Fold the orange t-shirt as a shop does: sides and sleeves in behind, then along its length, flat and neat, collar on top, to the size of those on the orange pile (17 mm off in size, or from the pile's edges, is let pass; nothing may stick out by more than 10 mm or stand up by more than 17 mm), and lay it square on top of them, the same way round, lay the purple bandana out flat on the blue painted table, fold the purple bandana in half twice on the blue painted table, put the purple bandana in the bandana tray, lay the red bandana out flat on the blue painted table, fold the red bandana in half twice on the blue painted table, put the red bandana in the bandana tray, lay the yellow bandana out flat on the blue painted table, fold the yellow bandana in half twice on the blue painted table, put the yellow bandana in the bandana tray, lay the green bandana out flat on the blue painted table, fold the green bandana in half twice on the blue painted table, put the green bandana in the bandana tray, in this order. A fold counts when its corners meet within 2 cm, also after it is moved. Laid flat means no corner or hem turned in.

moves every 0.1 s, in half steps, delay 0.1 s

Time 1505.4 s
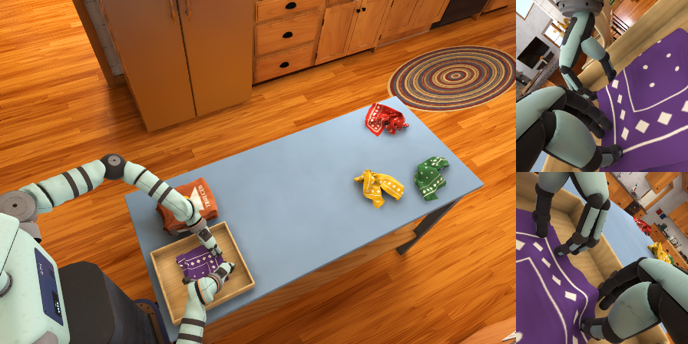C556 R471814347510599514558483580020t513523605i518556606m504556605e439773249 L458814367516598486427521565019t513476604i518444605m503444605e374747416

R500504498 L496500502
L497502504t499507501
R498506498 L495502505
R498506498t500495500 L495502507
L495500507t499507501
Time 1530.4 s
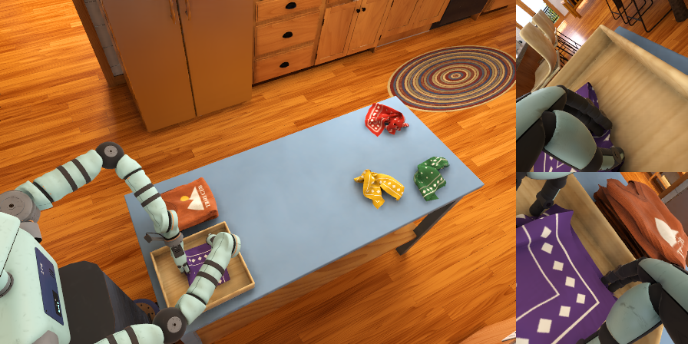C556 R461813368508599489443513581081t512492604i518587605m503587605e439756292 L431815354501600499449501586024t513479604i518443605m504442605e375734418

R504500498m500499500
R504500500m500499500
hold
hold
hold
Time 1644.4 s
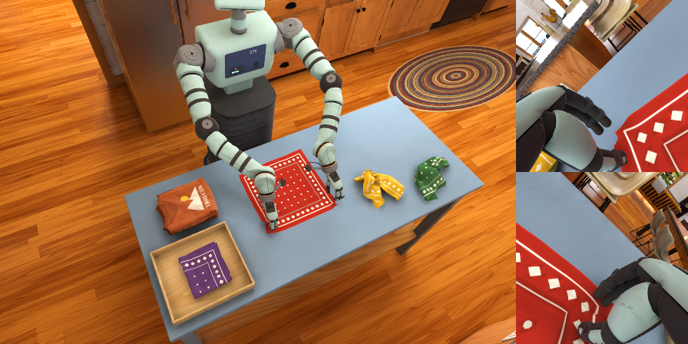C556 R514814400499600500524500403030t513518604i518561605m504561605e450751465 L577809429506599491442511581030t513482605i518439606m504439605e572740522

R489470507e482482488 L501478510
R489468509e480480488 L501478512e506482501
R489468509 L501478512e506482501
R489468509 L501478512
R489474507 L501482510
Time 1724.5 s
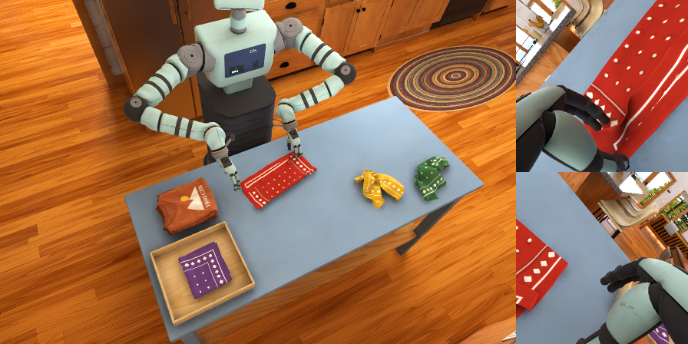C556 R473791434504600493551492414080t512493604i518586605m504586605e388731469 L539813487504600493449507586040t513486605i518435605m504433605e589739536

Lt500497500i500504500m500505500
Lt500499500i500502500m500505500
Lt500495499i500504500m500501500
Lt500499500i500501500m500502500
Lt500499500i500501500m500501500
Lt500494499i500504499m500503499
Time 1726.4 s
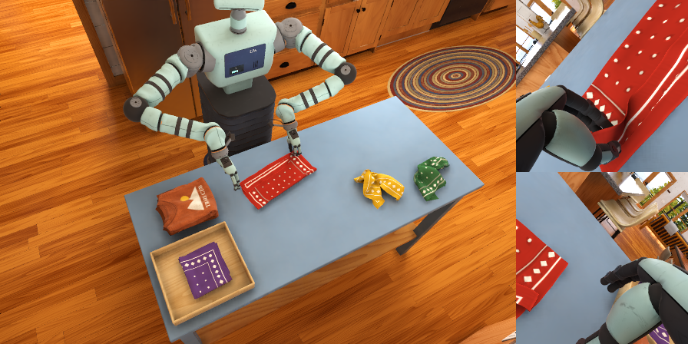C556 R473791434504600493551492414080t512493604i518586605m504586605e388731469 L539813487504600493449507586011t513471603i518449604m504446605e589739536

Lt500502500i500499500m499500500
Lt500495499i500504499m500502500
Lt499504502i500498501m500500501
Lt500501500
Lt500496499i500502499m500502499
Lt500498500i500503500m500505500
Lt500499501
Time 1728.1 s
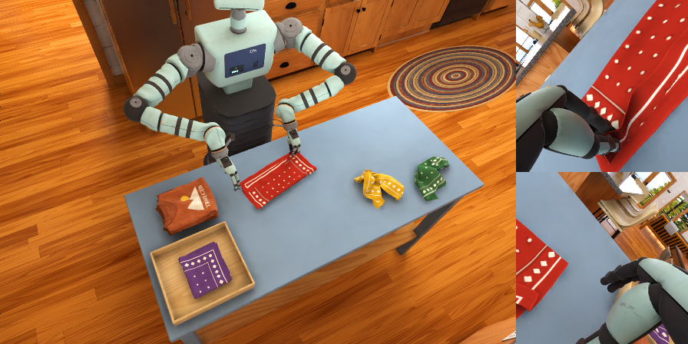C556 R473791434504600493551492414080t512493604i518586605m504586605e388731469 L539813487504600493449507586000t513468606i518457606m503459607e589739536

Lt502477491i498514494m501508495
Lt502475490i498515493
hold
hold
Lm499509495
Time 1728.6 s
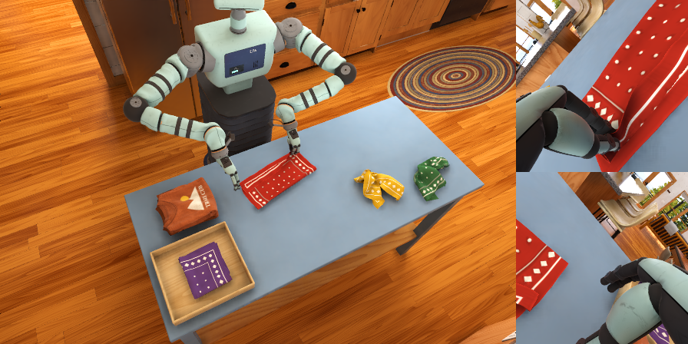C556 R473791434504600493551492414080t512493604i518586605m504586605e388731469 L539813487504600493449507586000t514467605i518457606m505459606e589739536

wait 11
R502498504t500508500i500493500m500494500 L500496502
R506500503t500512500i500487500m500488500 L500492502498498500500
R511502505500498500500t500505501i500497501m500498501 L500488504496498499500
R513504506502498500500t501511501i500494501m500496501 L500486504496498497500
R517504506502498502500t500503500i500496500m500497500e519502490 L502484502493498495500
R521506505502498502500i500498499m500496499 L502480502493500495500
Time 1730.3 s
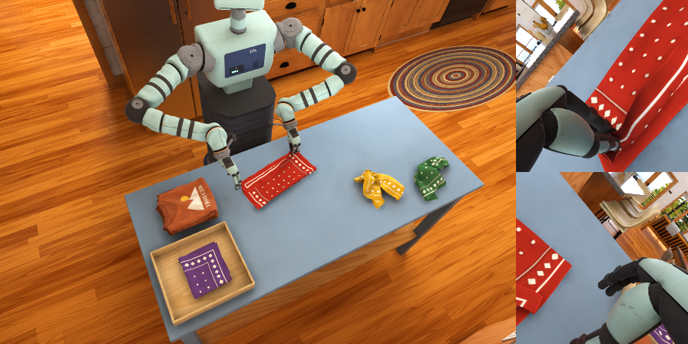C556 R475793435504600494552493415065t512502605i518579606m504580606e390732468 L540811487505600491448510585000t514467605i518457606m505459606e589739536

R523510507504498501500i500499499m500496499 L500480502493500495500e497490494
R525510507504498503500t500503500i500499500 L500480502491498495500e497490494
R527510507502498504500t501511500i500493500m500496500 L502480502491498495500
R529510508502496502500t500499500i500499500m500498500 L502480502493498495500
R529512508504496501500t500497500 L502482502494498497500
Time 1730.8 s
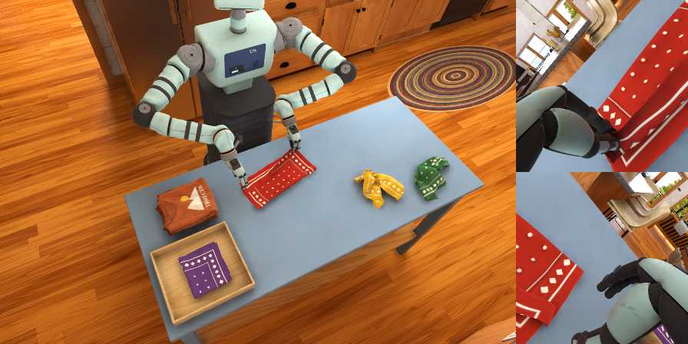C556 R482796436502600498554497416052t513508605i518573605m504574605e396734465 L540806487510598484448519584000t514467605i518457606m505459606e588737535

R529512508504498503500 L502482500494498497500
R529510508504498503500i500501500 L502482500491500495500
R529510508504496501500 L504482500491500495500e503510506
R527510509502496502500 L504482498491498495500e505516507
R525510507502498502500 L506480497491498493500e505516507
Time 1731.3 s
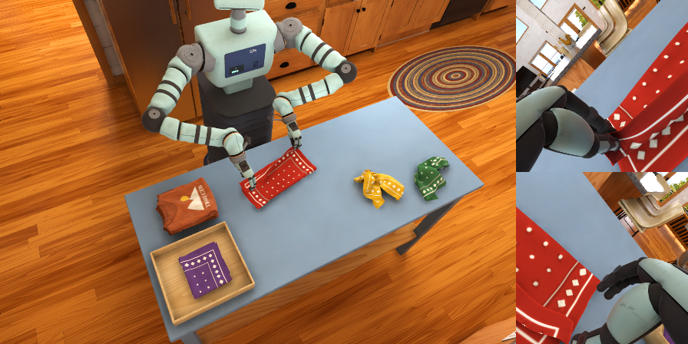C556 R490800438499600502556502417054t513506605i518573605m504573605e405737462 L541802486514596478448526581000t514467605i518457606m505459606e589738536

R523508507502498502500 L506482497491500495500e505516509
R521508507502498502500 L504484498493500495500e505514509
R519506506502498502500 L502484500493500495500e503514508
R515504504502498502500 L502486500494498497500e503514508
R509502505 L502490500496498499500e503516508
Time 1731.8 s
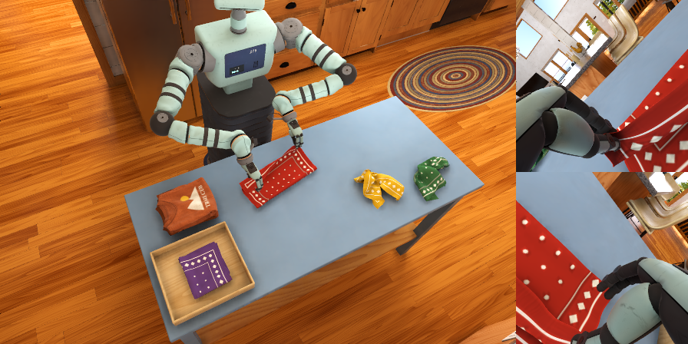C556 R496803439497600505558505419055t513506605i518573605m504573605e411740461 L543798485519594471449535579000t514467605i518457606m505459606e590742538

R506500503 L502494500498500498500e503514508
R502498502500500500500 Le501508506
R500496502
hold
hold
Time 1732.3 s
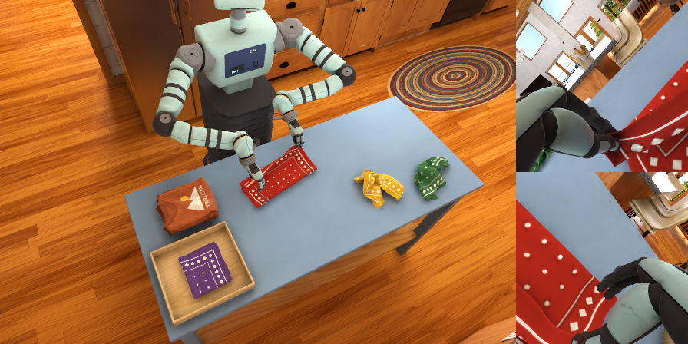C556 R498804439497600505558506419055t513506605i518573605m504573605e413740461 L543797484520593469449537578000t514467605i518458606m505459606e590745540

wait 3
R498496502
hold
hold
L500494502
L502492500e503508506
L503488496502500502500e505510509
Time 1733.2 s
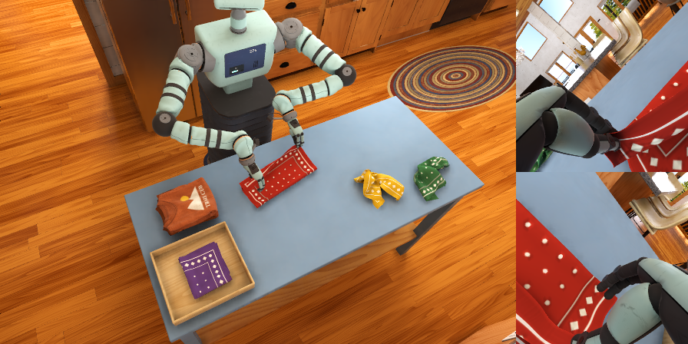C556 R498804439497600505558506419055t513506605i518573605m504573605e413740461 L543796484520593469449537578000t514467605i518458606m505459606e590745540

L505486491e507502507
L507484489502500502500
L509480489502500502500
L508478487504500503500
L508476487504500503500
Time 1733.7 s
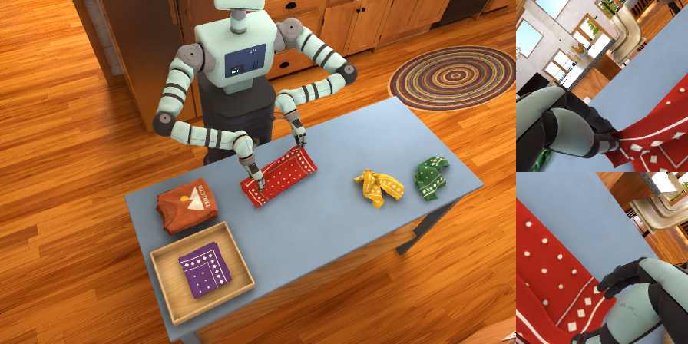C556 R498804439497600505558506419055t513506605i518573605m504573605e413740461 L545793481518594472449534579000t514467605i518458606m505459606e592744541

L510476487504500503500
L510478485504500503500
L508478485504500501500
L509478489504500501500
L507480491
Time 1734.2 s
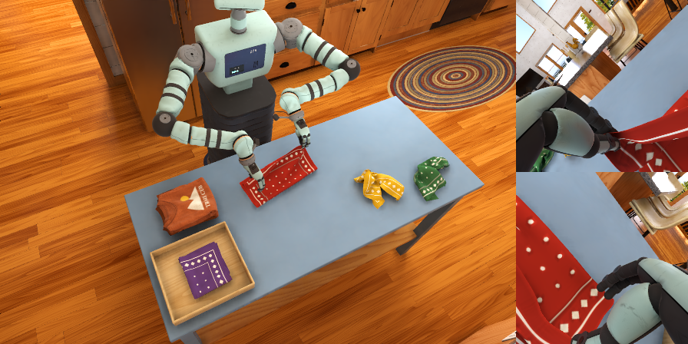C556 R498804439497600505558506419055t513506605i518573605m504573605e413741461 L547788477516596476448529580000t514467605i518457606m505459606e593738541

L507482491502500502500
L505488493
L502492498500500502500
hold
L500496502
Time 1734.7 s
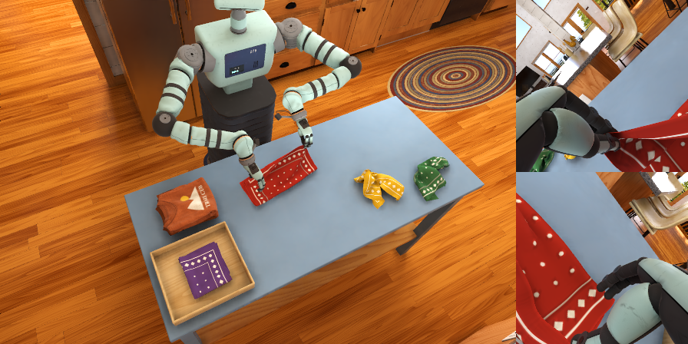C556 R498804439497600505558506419055t513506605i518573605m504573605e413741461 L549784474514597478447526581000t514467605i518457606m505459606e594735541

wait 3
R503498506
R507500509502500502500
R514504514
R521506522504498503500
R523508525505498505500
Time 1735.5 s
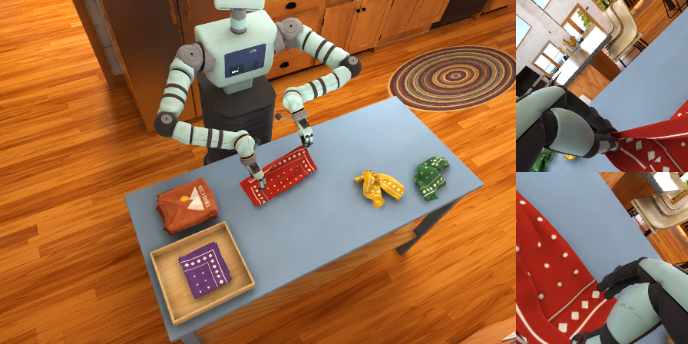C556 R499805441496600506558508419055t513506605i518573605m504573605e415741461 L549784474514597478447526581000t514467605i518457606m505459606e594735541

R524510527505500505500
R522512528506500503500
R518510528506498503500
R511510525504498503500
R504510520504498503500
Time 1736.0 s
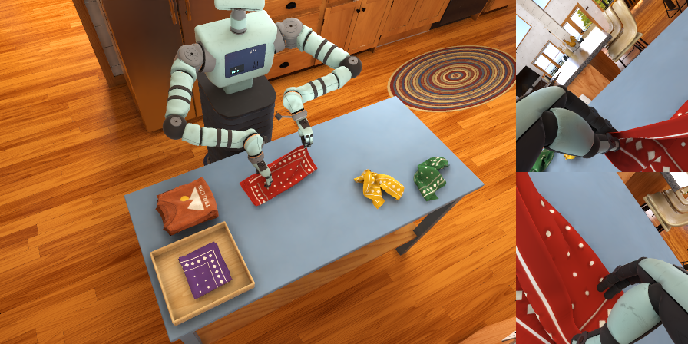C556 R505808448491599512559515421055t513506605i518573605m504573605e422743460 L549784474514597478447526581000t514467605i518457606m505459606e594735541

R500510516504498503500
R496508513502498502500
R494508513502496502500
R492508515502496502500
R492508515502498502500
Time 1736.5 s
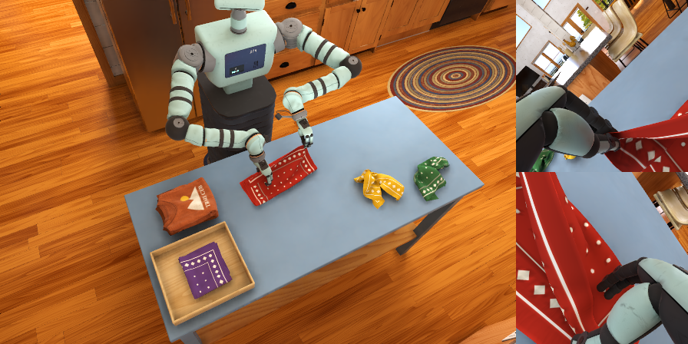C556 R505812452488598515560519423055t513506605i518573605m504573605e424745460 L549784474514597478447526581000t514467605i518457606m505459606e594735541

R492506513502498502500
R492502515
R492498515
R490496513
R490496513
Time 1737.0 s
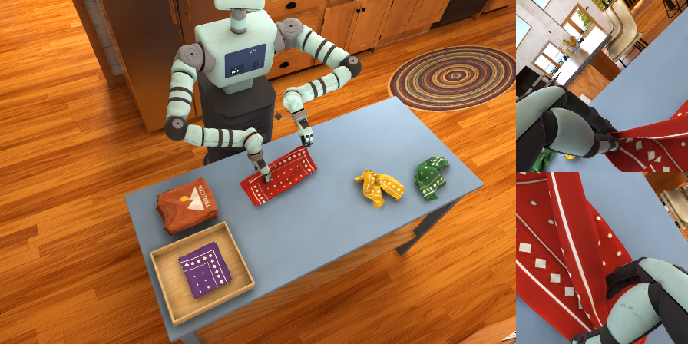C556 R503813456487598516561521424055t513506605i518573605m504573605e422746461 L549784474514597478447526581000t514467605i518457606m505459606e594735541

R490498513
R488498514
R487496512
R487496510
R487496510
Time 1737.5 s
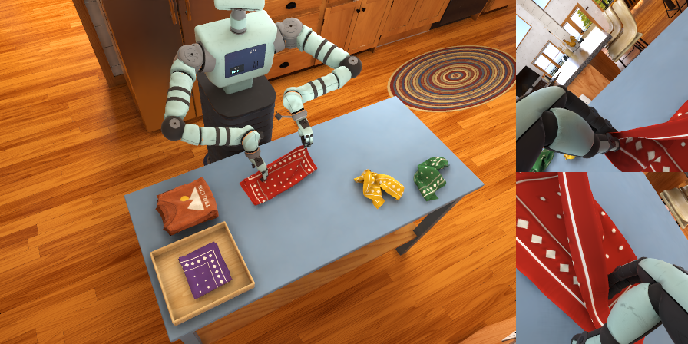C556 R500813459487598516561521424055t513506605i518573605m504573605e419746461 L549784474514597478447526581000t514467605i518457606m505459606e594735541

R487494510
R487494508
R489496507e494492499
R489496509
R487494508
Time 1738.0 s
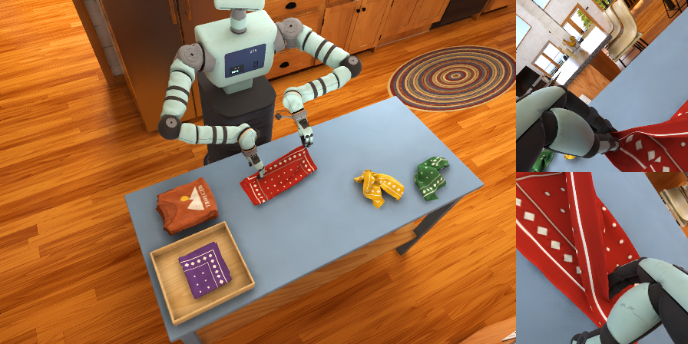C556 R497813461487598516561521424055t513506605i518573605m504573605e417745461 L549784474514597478447526581000t514467605i518457606m505459606e594735541

R485494508
R487496508
R487496508
R489496507
R493496505
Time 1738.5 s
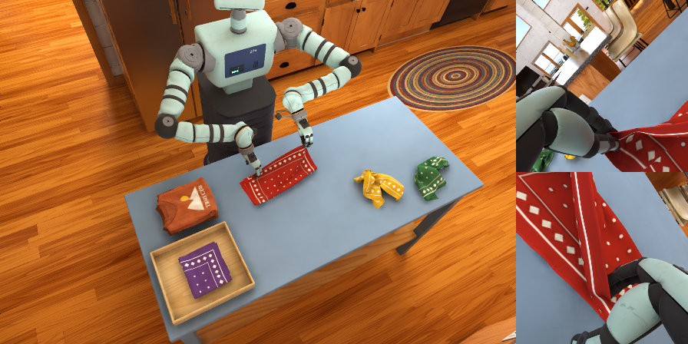C556 R493812462487598516562521424055t513506605i518573605m504573605e413744461 L549784474514597478447526581000t514467605i518457606m505459606e594735541

R495496505
hold
hold
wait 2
R498500500498500498500t500502500i500499500
R496502497496500497500t500507500i500495500m500498500
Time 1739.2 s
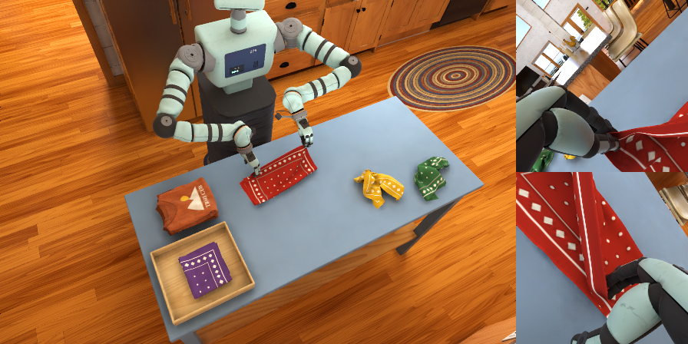C556 R492812463487598516561521424055t513506605i518573605m504573605e412744461 L549784474514597478447526581000t514467605i518457606m505459606e594735541

R493500495496500497500t500505500m500495500
R493500495496500497500t500503500i500498500m500498500
R495500495496500497500t501508499i500494500m500496500
R498500496496500497500t500504500i500495500m500496500
R498498496496500497500t500504500i500495500m500495500
